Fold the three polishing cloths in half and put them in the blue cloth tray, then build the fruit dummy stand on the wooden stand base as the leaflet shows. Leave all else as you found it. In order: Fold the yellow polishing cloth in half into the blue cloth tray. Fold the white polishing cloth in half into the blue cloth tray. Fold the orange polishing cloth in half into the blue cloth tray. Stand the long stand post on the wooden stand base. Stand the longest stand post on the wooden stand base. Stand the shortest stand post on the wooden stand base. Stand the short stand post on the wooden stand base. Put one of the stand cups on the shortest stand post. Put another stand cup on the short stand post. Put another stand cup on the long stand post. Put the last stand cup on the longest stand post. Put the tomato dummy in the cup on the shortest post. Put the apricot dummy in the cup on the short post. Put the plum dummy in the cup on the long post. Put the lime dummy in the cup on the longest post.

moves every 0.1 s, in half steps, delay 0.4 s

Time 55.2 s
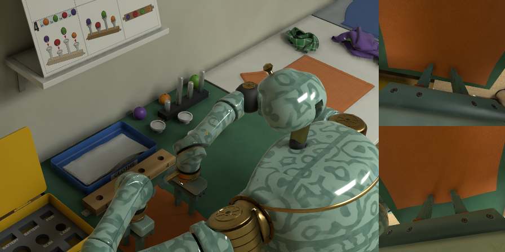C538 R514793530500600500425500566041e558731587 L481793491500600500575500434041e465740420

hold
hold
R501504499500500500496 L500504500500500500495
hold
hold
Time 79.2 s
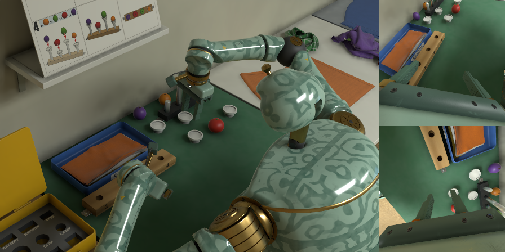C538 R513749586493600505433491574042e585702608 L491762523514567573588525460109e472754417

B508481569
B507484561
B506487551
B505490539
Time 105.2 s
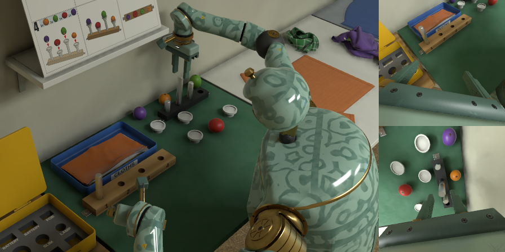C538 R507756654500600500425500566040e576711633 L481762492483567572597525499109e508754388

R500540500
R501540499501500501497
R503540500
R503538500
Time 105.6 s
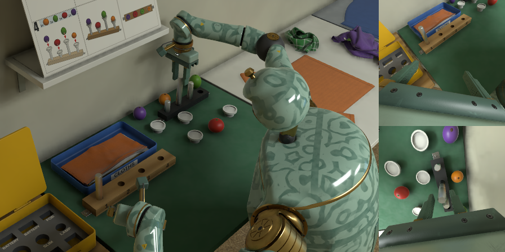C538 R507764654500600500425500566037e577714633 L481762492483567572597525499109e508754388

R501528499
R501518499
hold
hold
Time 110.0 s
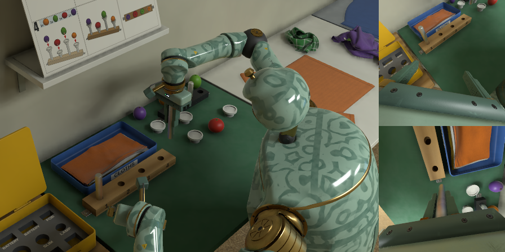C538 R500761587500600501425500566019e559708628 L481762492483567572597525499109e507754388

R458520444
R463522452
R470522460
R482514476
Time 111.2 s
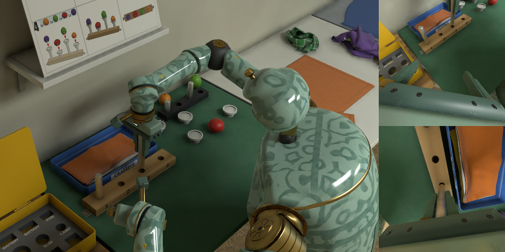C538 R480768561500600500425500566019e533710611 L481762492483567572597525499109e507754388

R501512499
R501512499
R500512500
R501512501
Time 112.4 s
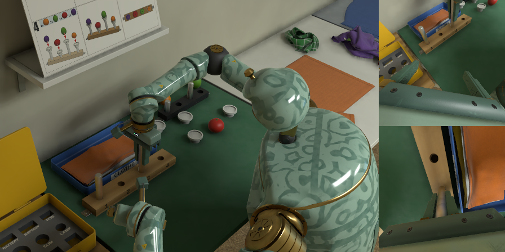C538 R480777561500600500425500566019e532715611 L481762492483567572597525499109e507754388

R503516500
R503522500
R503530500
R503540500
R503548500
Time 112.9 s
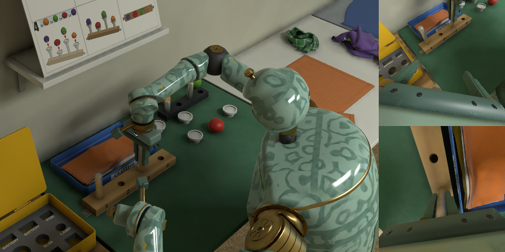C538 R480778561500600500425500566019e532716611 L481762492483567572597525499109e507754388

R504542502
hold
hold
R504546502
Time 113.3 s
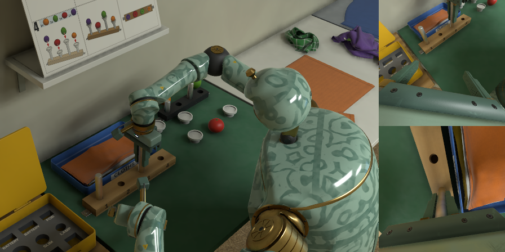C538 R480779561499600500425499567019e532716611 L481762491483567572597525499109e508754388

R504552502
R497502503500500500500 L496502501
L494504502
hold
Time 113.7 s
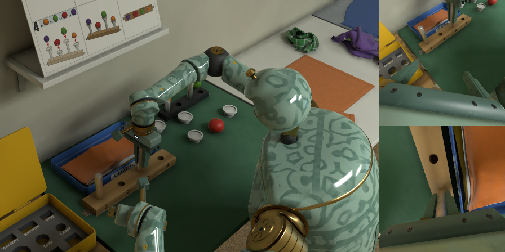C538 R480779561499600500425499567019e532717611 L482762491483567572597525499109e508754388

hold
hold
R500500500500500500500
R501498501500498497500
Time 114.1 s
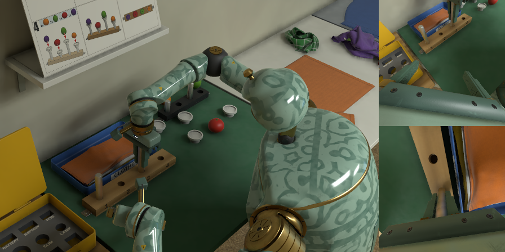C538 R480779561500600500425500566019e532717611 L481762492483567572597525499109e507754388

R501496501
R501494499500500500500
hold
hold
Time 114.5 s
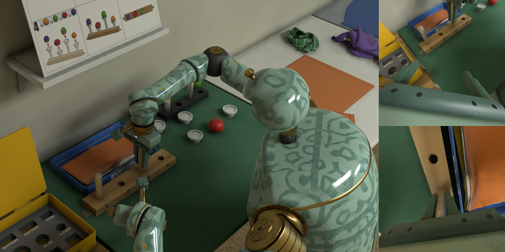C538 R480779561499600500425500566019e532717611 L481762492483567572597525499109e508754388

hold
hold
hold
R501500501
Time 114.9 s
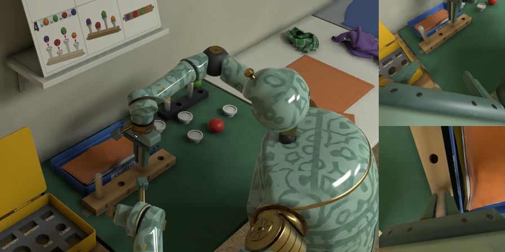C538 R480778561500600500425500566019e532716611 L481762492483567572597525499109e508754388

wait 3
R503506500
R503510500
R503508500
hold
hold
R503502500500500497513
R503498500501500499521
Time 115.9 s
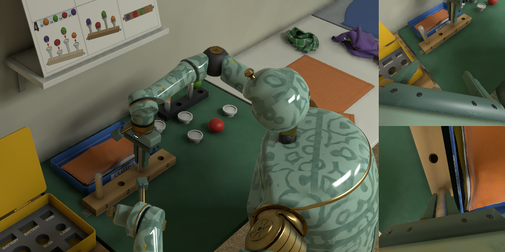C538 R480779561499600500425500566019e532716612 L481762492483567572597525499109e508754388

R500492500500500500500
R500484500
R501468499
R501450499
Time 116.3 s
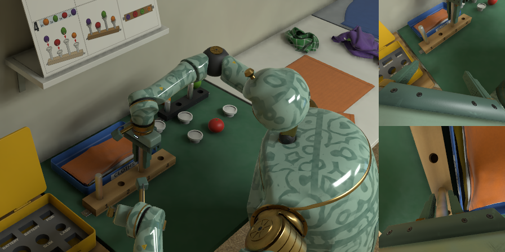C538 R480779561500600500425500566040e532716612 L481762492483567572597525499109e508754388

R500432500
R500422500
R500418500
R501424499
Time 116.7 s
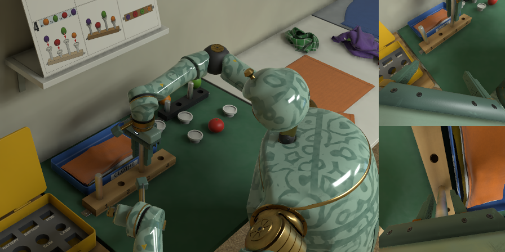C538 R480774561500600500425500566040e532715612 L481762492483567572597525499109e508754388

R501452499
hold
R501498501
hold
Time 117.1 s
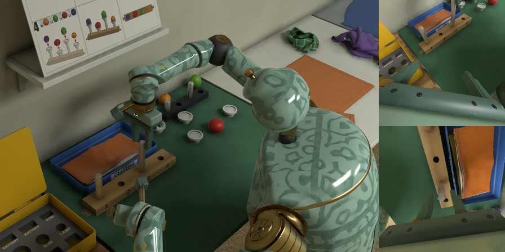C538 R480758561500600500425500566040e534706611 L481762492483567572597525499109e508754388

hold
hold
R515496516
R528492534
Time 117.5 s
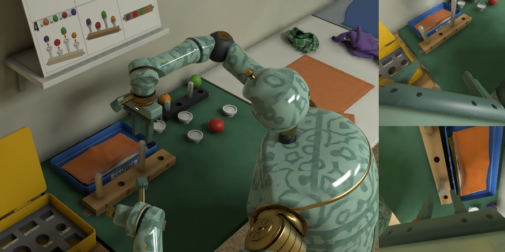C538 R480754561500600500425500566040e534703610 L481762492483567572597525499109e508754388

R539490551
R543492558
R544496565
R544500571
R544504573
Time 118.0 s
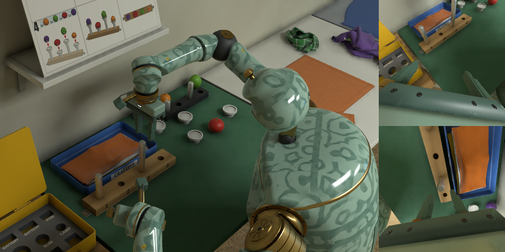C538 R483753565500600500425500566040e537702613 L481762492483567572597525499109e508754388

R544506573
R544508573
R542510575
R541510576
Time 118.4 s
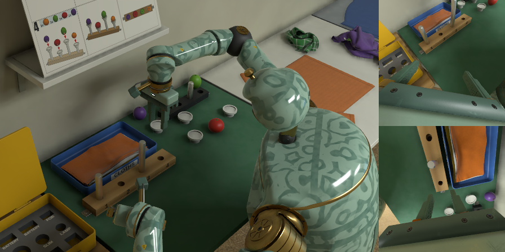C538 R492753578499600500425500566040e550703622 L481762492483567572597525499109e508754388

R539508575
R534512574
R524514575
R511520576
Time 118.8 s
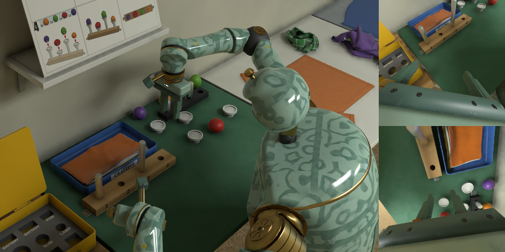C538 R501754594499600500425500566040e565707629 L481762492483567572597525499109e508754388

R498522576
R488526577
R483528577
R478532575
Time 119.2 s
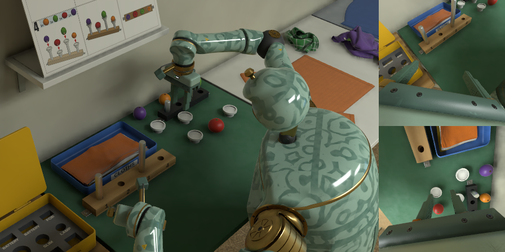C538 R508757610499600500425500566040e576711633 L481762492483567572597525499109e508754388

R475534571
R471534561
R469534546
R474534531
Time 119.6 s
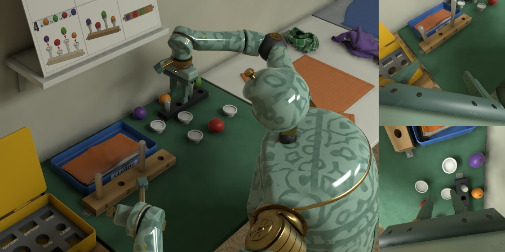C538 R506763627500600499425500566040e578713633 L481762492483567572597525499109e508754388

R482532519
R491518508
hold
R499498499
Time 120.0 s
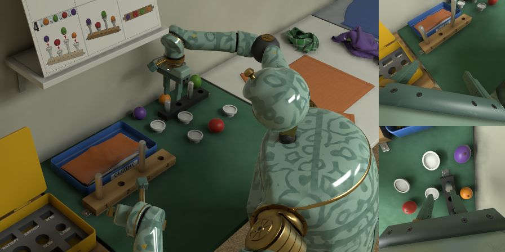C538 R500770640500600499425501566040e572715632 L481762492483567572597525499109e508754388

hold
R501500499
hold
R500502500
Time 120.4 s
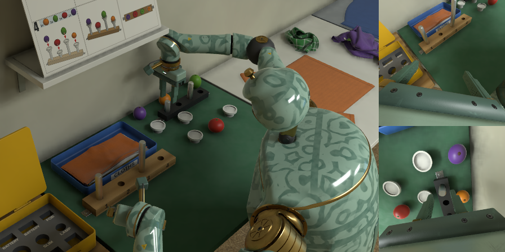C538 R497775643500600500425500566040e569716632 L481762492483567572597525499109e508754388

R500508500
R500516500500500500496
R501524501e494500500
R500528500
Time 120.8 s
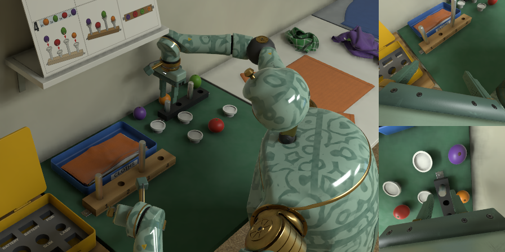C538 R497775642500600500425500566040e569716632 L481762492483567572597525499109e508754388

R500528500
R501526499500500500497
R501518499
R501508499
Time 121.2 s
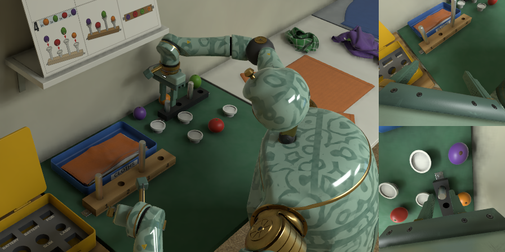C538 R497779643500600500425500566036e569717632 L481762492483567572597525499109e508754388

hold
hold
R500498500500500500490
hold
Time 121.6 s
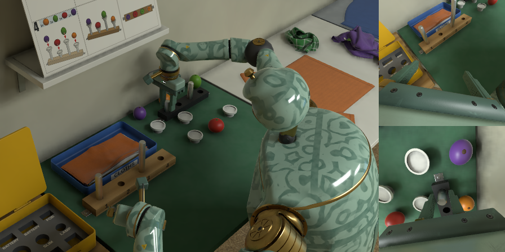C538 R497784642500600500425500566033e568718632 L481762492483567572597525499109e508754388

hold
R500500500500500500477
hold
hold
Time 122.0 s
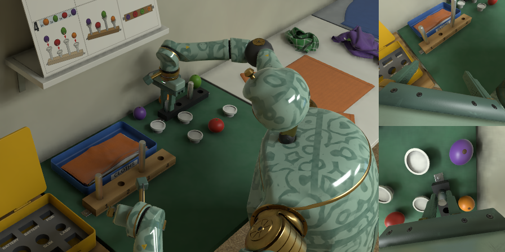C538 R497784642500600500425500566023e568718632 L481762492483567572597525499109e508754388

hold
R503494500
R503486500
R501478499
R500472500
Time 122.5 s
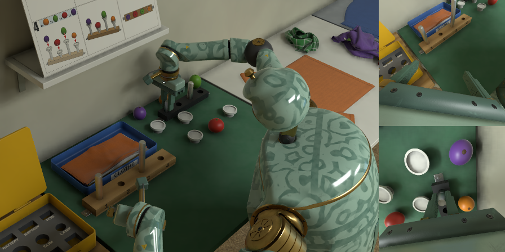C538 R497784643500600500425500566019e568718632 L481762492483567572597525499109e508754388

R500466500
R500464497
R507466483
R515468468
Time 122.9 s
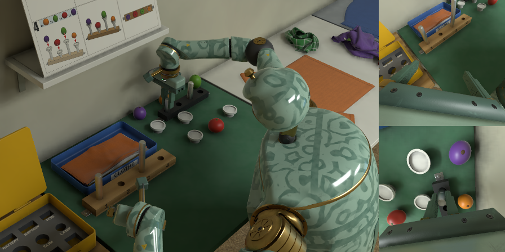C538 R497781642500600500425500566019e568717632 L481762492483567572597525499109e508754388

R518472452
R521476439
R521482428
R522486419
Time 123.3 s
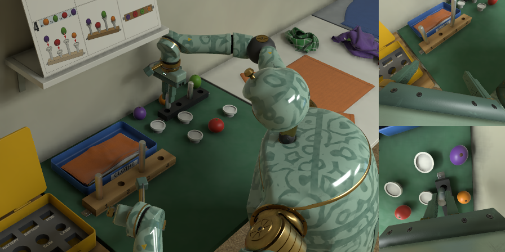C538 R498774640500600500425500566019e569715632 L481762492483567572597525499109e508754388

R521488415
R518492415
R517494413
R514496413
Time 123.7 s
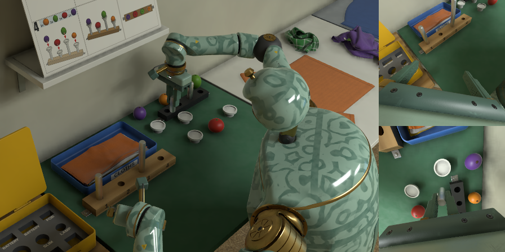C538 R502769627500600501425499566019e574714633 L481762492483567572597525499109e508754388

R510496411
R507498411
R505500412e461486489
R505500412
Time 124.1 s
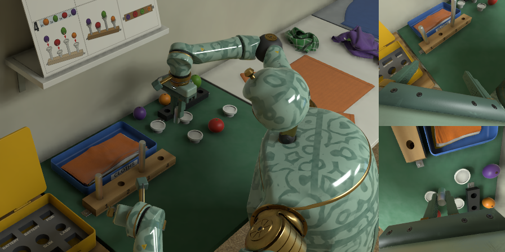C538 R506768609500600501425499566019e575714633 L481762492483567572597525499109e508754388

R504498411
R501498411
R494500415
R486500418
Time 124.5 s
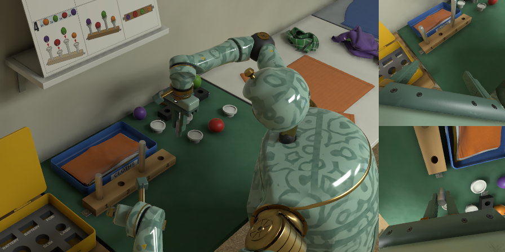C538 R507768591500600501425500566019e568712631 L481762492483567572597525499109e508754388

R474500422
R461500425
R450500429
R446502433
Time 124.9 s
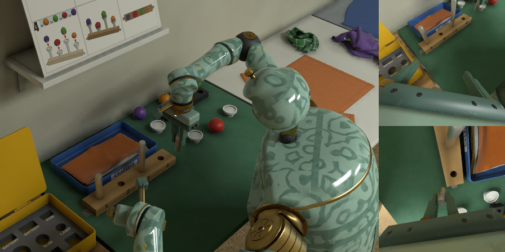C538 R507768572500600501425500566019e557710627 L481762492483567572597525499109e508754388

R442502434
R439502437
R437502444
R432504453500500503500
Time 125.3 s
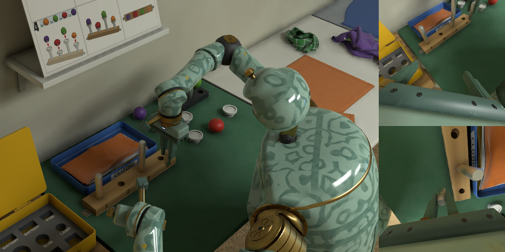C538 R498768557501600500425500566019e541710618 L481762492483567572597525499109e508754388

R430508469
R431512486
R436514506
R444516518
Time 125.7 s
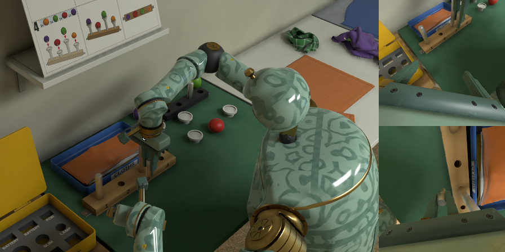C538 R485769544501600500425501566019e528710605 L481762492483567572597525499109e508754388

R460520522
R475522520
R488512513
hold
